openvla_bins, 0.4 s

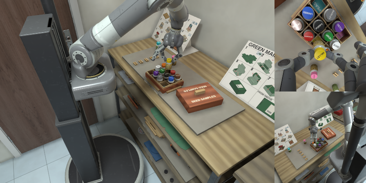R 199 -202 1185, -7 73 68, -96 -24 17, 26, tips 0 -26 175, 30 95 176, 0 23 177, -30 97 176. Base. Camera 1633, -3 -76 -65

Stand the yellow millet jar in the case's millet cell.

129 154 151 129 128 126 18 128 128 128 128 128 128 128 128 128 128 128 128 128 128 128
